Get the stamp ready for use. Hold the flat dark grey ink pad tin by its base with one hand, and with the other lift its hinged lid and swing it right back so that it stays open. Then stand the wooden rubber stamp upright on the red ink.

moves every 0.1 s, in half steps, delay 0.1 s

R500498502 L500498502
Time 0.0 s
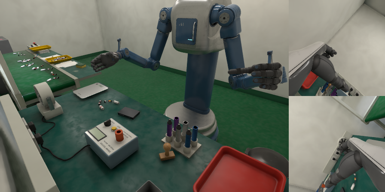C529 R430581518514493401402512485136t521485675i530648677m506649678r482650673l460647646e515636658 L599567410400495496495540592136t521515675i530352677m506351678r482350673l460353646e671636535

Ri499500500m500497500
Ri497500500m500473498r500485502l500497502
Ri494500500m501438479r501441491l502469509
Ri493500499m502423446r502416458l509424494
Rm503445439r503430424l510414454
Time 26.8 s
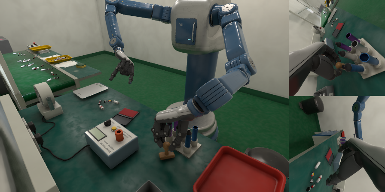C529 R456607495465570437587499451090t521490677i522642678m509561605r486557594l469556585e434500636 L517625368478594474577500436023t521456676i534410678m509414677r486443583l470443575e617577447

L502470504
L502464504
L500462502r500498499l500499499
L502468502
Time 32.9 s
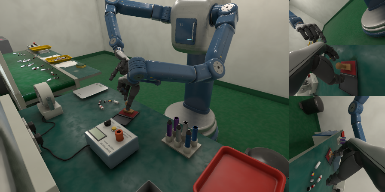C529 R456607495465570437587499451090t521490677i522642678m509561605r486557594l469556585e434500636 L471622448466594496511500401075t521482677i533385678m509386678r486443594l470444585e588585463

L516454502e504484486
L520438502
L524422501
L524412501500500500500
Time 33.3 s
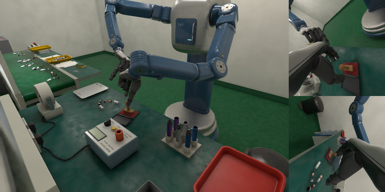C529 R456607495465570437587499451090t521490677i522642678m509561605r486557594l469556585e434500636 L474610449466594496511500401075t521482677i533385678m509386678r486443594l470444585e591583460

L522408502
L520414502
L516424502e492464484
L512440502e496460480
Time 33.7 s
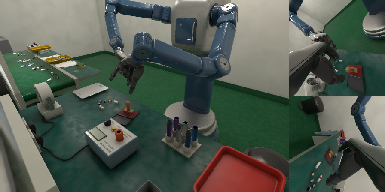C529 R456607495465570437587499451090t521490677i522642678m509561605r486557594l469556585e434500636 L478593449465594496511499401075t521482677i533385678m509386678r486443594l470444585e591577456

L508456502e500462480
L506474500e500474486
L504488500
hold
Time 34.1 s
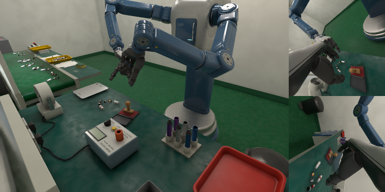C529 R456607495465570437587499451090t521490677i522642678m509561605r486557594l469556585e434500636 L479587449466594496511500401075t521482677i533385678m509386678r486443594l470444585e593572453

hold
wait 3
L504498500
hold
hold
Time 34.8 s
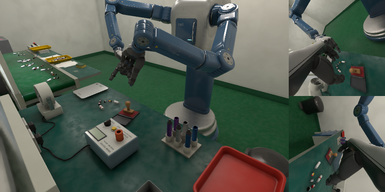C529 R456607495465570437587499451090t521490677i522642678m509561605r486557594l469556585e434500636 L479587449466594496511500401075t521482677i533385678m509386678r486443594l470444585e593572453

hold
hold
hold
hold
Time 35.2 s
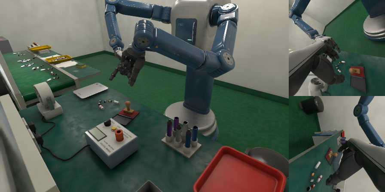C529 R456607495465570437587499451090t521490677i522642678m509561605r486557594l469556585e434500636 L479587449466594496511500401075t521482677i533385678m509386678r486443594l470444585e593572453

hold
hold
hold
hold
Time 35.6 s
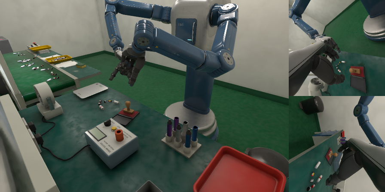C529 R456607495465570437587499451090t521490677i522642678m509561605r486557594l469556585e434500636 L479587449466594496511500401075t521482677i533385678m509386678r486443594l470444585e593572453

done
